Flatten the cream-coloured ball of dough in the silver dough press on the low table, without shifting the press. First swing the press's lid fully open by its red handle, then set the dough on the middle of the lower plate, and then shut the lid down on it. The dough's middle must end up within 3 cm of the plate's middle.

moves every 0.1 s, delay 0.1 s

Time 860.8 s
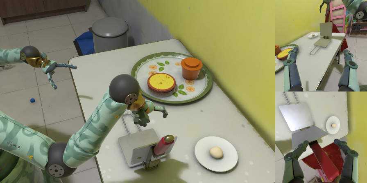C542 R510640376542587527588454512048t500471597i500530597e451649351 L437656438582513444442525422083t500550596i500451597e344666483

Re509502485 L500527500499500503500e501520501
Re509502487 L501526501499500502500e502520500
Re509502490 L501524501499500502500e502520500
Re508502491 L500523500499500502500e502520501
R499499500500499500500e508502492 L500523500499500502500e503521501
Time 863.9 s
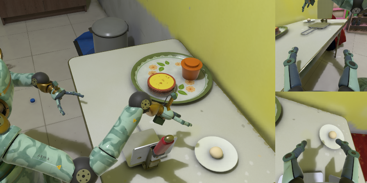C542 R537670402582556511533468411056t500467597i500533597e461673357 L438689439580519443440516422083t500550596i500451597e345693483

R527518481516525494500
R526516479516524495500
R521513482513519495500
R515509487509514496500
R508504493505508498500
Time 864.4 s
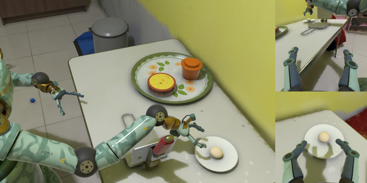C542 R553681391587547486486497401056t500467597i500533597e461673368 L438689439580519443440516422083t500550596i500451597e345693483

hold
hold
hold
hold
R503509499500500499500t500501500i500499500
R508518498500500498500t500503500i500496500
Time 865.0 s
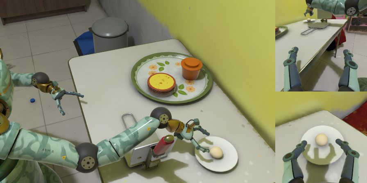C542 R555682390587546484481500402055t500467597i500533597e461673369 L438689439580519443440516422083t500550596i500451597e345693483

R511520498500499498500t500501500i500499500
R512517498500499498500t500502500i500497500
R511513498t500499500i500499500
R509509498t500501500i500496500
R504504498
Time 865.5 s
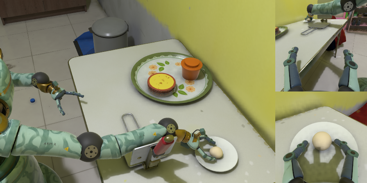C542 R562692389588544484482500402051t500468597i500530597e464665377 L438689439580519443440516422083t500550596i500451597e345693483

Ri500501500
hold
Rt500504500i500494500
Rt500510500i500488500
Rt500510500
Rt500511500i500490500
